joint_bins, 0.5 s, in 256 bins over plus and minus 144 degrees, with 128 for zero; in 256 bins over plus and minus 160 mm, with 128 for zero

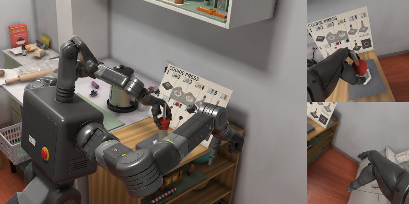R joints 52 119 -28 115 110 -61 11, 370 -468 330, 0 0 -100, 100 0 0, 96, tips 15 -12 123, 23 106 124, 6 106 125, -10 40 66, -21 39 60. L joints 101 31 -95 110 50 -68 108, 546 15 170, 8 -39 -92, -98 -21 1, 64, tips 15 -7 125, 24 -86 126, 6 -87 125, -10 -40 66, -21 -39 59. Torso joints 186. Base. Camera -555 -1137 1114, 59 66 -47, 76 -65 4

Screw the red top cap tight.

128 128 128 128 128 128 128 255 128 128 128 128 128 128 128 128 128 128 128 128 128 128 128 126 111 130 116 132 96 163 171 128 128 128 128 128 128 128 128 128 128 128 128 128 128 128 129 128 128 128
